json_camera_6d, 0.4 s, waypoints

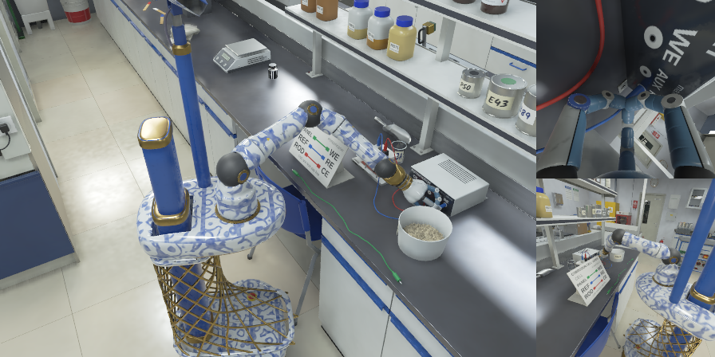R 611 107 1682, 80 57 18, 52 -50 -69, 0, tips 0 -7 134, 5 4 130, -7 8 134. Base. Camera 2022, -5 -78 -62
{"arm": {"position": [0.611, 0.107, 1.682], "rotation": [0.308, -0.648, 0.696, 0.518, -0.500, -0.694], "gripper": 0.000, "thumb": [0.000, -0.007, 0.134], "index": [0.005, 0.004, 0.130], "middle": [-0.007, 0.008, 0.134]}, "base": [0.000, 0.000, 0.000]}

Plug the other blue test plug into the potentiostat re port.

{"arm": {"position": [0.611, 0.107, 1.682], "rotation": [0.309, -0.646, 0.698, 0.519, -0.500, -0.693], "gripper": 0.003, "thumb": [0.000, -0.015, 0.132], "index": [0.013, 0.008, 0.131], "middle": [-0.012, 0.008, 0.131]}, "base": [0.000, 0.000, 0.000]}
